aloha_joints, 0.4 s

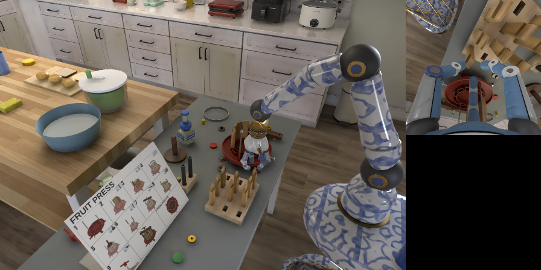R joints 8 21 5 118 -2 41 -3, 454 -27 927, 1 0 -100, 100 1 1, 32, tips 0 -24 147, 21 12 146, -21 12 147. Torso joints 534. Base. Camera 234 786 1703, 38 -70 -61, -88 -47 -1
[0.144, 0.360, 0.085, 2.062, -0.040, 0.714, -0.048, 0.23, 0.000, -0.024, 0.147, 0.021, 0.012, 0.146, -0.021, 0.012, 0.147, 0.534, 0.000, 0.000, 0.000]

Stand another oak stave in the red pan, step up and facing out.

[0.139, 0.419, 0.079, 2.080, -0.048, 0.638, -0.041, 0.23, 0.000, -0.024, 0.147, 0.020, 0.012, 0.147, -0.020, 0.012, 0.147, 0.534, 0.000, 0.000, 0.000]
